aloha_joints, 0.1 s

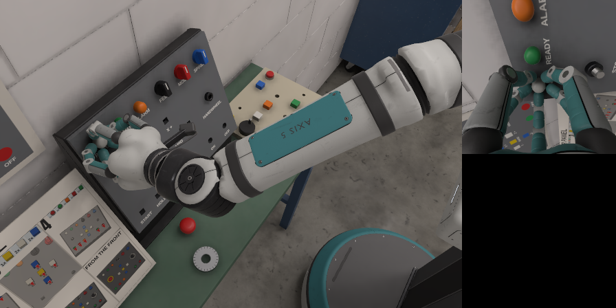R joints -47 46 77 -92 44 -1, 727 471 295, 93 -1 -38, -16 89 -42, 24, tips 0 -20 146, 18 -7 146, 12 16 146, -12 16 146, -18 -6 146. Torso joints 774. Base. Camera 341 665 831, 30 -47 -83, -82 -58 4
[-0.828, 0.802, 1.350, -1.607, 0.765, -0.022, 0.15, 0.000, -0.020, 0.146, 0.018, -0.007, 0.146, 0.012, 0.016, 0.146, -0.012, 0.016, 0.146, -0.018, -0.006, 0.146, 0.774, 0.000, 0.000, 0.000]

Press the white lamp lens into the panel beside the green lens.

[-0.848, 0.747, 1.418, -1.601, 0.778, -0.005, 0.21, 0.000, -0.024, 0.146, 0.023, -0.008, 0.146, 0.014, 0.019, 0.145, -0.015, 0.019, 0.145, -0.023, -0.008, 0.146, 0.774, 0.000, 0.000, 0.000]
